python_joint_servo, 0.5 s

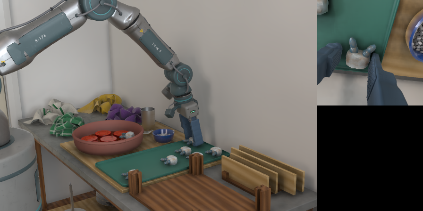R joints -9 57 81 6 30 1, 717 117 33, 20 8 -98, -7 100 7, 48. Torso joints 232. Base. Camera 49 -1374 622, 33 90 -28, 93 -36 -4
arm.servo_j([-0.151, 0.987, 1.415, 0.096, 0.531, 0.012])
arm.gripper.move(0.048)
torso.move(0.232)
base.move(0.000, 0.000, 0.000)

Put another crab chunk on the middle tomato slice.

arm.servo_j([-0.150, 0.986, 1.416, 0.095, 0.532, 0.013])
arm.gripper.move(0.035)
